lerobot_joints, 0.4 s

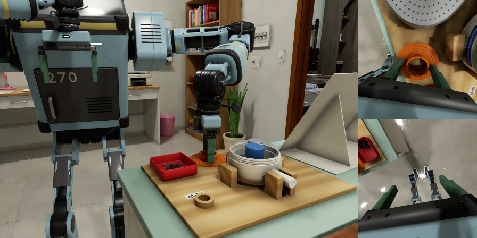R joints 127 11 -78 123 -75 97 -66, 299 2 253, 0 0 -100, 0 -100 0, 110. L joints -44 108 46 123 79 -65 128, 385 369 32, 0 1 -100, 97 -23 -1, 70. Torso joints 389. Base. Camera 1043 99 297, -94 26 -22, 27 96 0
{"right_j1.pos": 127.2, "right_j2.pos": 11.4, "right_j3.pos": -77.9, "right_j4.pos": 123.2, "right_j5.pos": -75.0, "right_j6.pos": 96.6, "right_j7.pos": -66.4, "right_grip.pos": 100, "left_j1.pos": -44.1, "left_j2.pos": 107.9, "left_j3.pos": 45.9, "left_j4.pos": 122.8, "left_j5.pos": 78.9, "left_j6.pos": -64.9, "left_j7.pos": 128.1, "left_grip.pos": 64, "t1.pos": 389.3, "forward.pos": 0.0, "left.pos": 0.0, "turn_left.pos": 0.0}

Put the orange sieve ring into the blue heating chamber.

{"right_j1.pos": 127.2, "right_j2.pos": 11.4, "right_j3.pos": -77.9, "right_j4.pos": 123.1, "right_j5.pos": -75.0, "right_j6.pos": 96.6, "right_j7.pos": -66.4, "right_grip.pos": 100, "left_j1.pos": -44.2, "left_j2.pos": 107.7, "left_j3.pos": 45.9, "left_j4.pos": 122.7, "left_j5.pos": 79.2, "left_j6.pos": -64.5, "left_j7.pos": 127.6, "left_grip.pos": 27, "t1.pos": 389.3, "forward.pos": 0.0, "left.pos": 0.0, "turn_left.pos": 0.0}
